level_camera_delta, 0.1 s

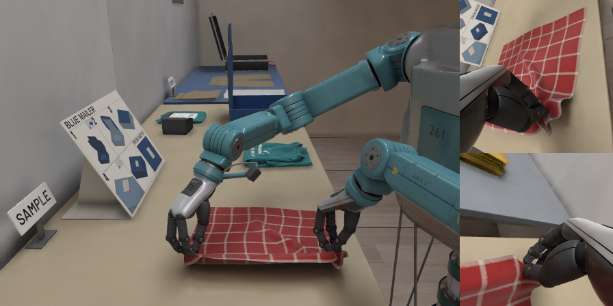R -85 435 662, 0 99 -12, -74 -8 -66, 0, tips 18 41 123, 25 55 125, 4 56 125. L 202 438 659, 0 99 -13, 61 -10 -79, 0, tips 12 -51 120, 19 -48 123, 3 -56 126. Base. Camera 503, -1 34 94, 100 2 0

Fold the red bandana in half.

R501491503494501500500t500527487i494481491m501491495 L500492503494500500500t506484492i501512494m502510495 B500500500
